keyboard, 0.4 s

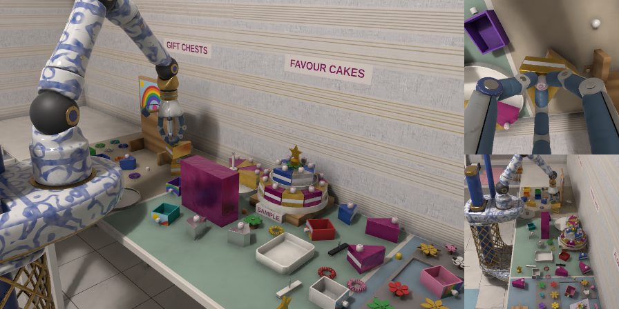R -200 469 1342, 3 100 1, -9 0 100, 12, tips 0 -14 145, 12 7 145, -12 7 145. Base. Camera 1391, 1 36 93, 100 -2 0

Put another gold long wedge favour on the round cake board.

> d49 f1 w9 k1 e30 j1 x12
